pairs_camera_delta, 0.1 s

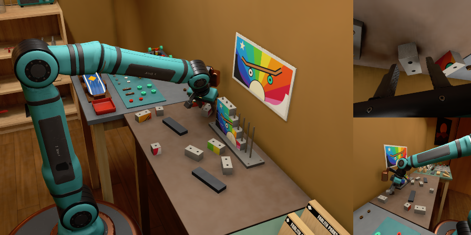R 126 -45 1507, 24 50 83, -88 -25 41, 50. Camera 801, 0 -85 -53

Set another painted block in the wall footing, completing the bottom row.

position x=+0 y=+10 z=+6
